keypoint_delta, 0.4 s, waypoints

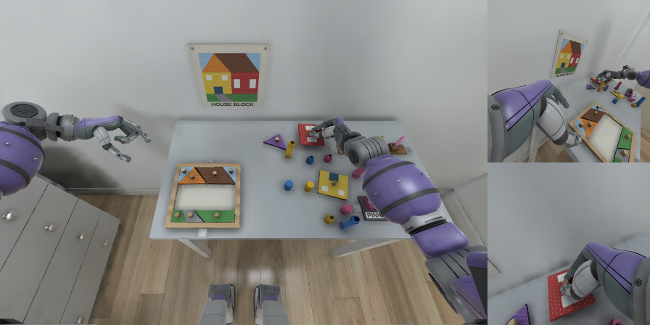R 244 538 452, -58 70 42, 58 0 82, 3, tips 15 31 124, 16 55 126, 6 44 69, -10 41 61. L -297 455 322, 66 64 -39, -50 0 -87, 38, tips 15 -10 124, 15 -83 125, 6 -44 74, -10 -40 66. Base. Head 0 59. Camera 591, 0 86 52, 100 0 0

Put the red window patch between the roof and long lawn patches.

R477435512489500468476499465t500505499i501494498m500500500r500500500 L500500500498501496502501504t500500500i500500500m499500500r500500500 B500500500
